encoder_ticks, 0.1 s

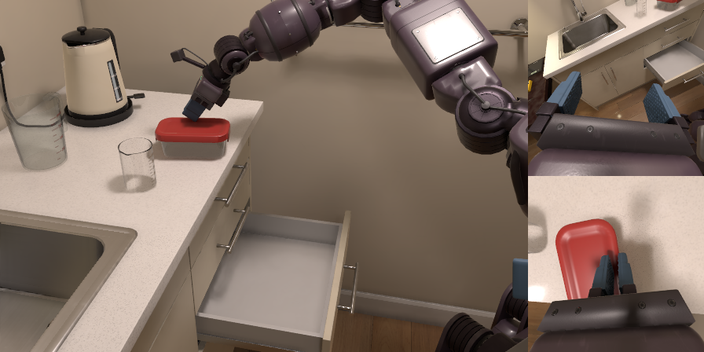R joints 79 127 -82 90 -76 33 25, 546 -780 995, 46 -34 -82, -58 -82 1, 11. L joints 69 56 -4 142 -105 65 -3, 549 89 1153, 44 -85 -29, -86 -31 -41, 94. Torso joints 121. Camera 1017 302 1536, -45 -72 -53, -85 53 0
2941,3494,1112,3077,1182,2421,2328,11,2835,2688,1999,3664,853,2783,2017,94,121

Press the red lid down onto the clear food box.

2887,3494,1146,3075,1205,2405,2321,0,2836,2688,1998,3664,852,2783,2017,94,121
